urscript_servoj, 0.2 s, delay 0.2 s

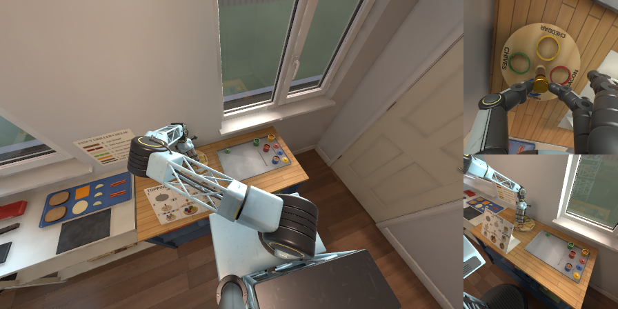R joints -55 82 -49 78 70 53 145, 744 340 161, 0 0 -100, -93 -37 0, 28, tips 0 -27 176, 30 95 176, 0 24 178, -30 95 177. Torso joints 828. Base. Camera 10 187 1168, 54 -13 -83, -24 -97 0
servoj([-0.9621, 1.4367, -0.8569, 1.3677, 1.2295, 0.9189, 2.5269])
rq_move(209)
set_thumb([0.000, -0.027, 0.176])
set_index([0.030, 0.095, 0.176])
set_middle([0.000, 0.024, 0.178])
set_ring([-0.030, 0.095, 0.177])
set_torso([0.828])
set_base([0.000, 0.000, 0.0000])

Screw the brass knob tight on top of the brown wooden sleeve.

servoj([-0.9111, 1.3849, -0.7543, 1.3711, 1.1183, 0.8434, 2.2863])
rq_move(203)
set_thumb([0.000, -0.029, 0.176])
set_middle([0.000, 0.026, 0.178])
set_base([0.000, 0.000, -0.0004])
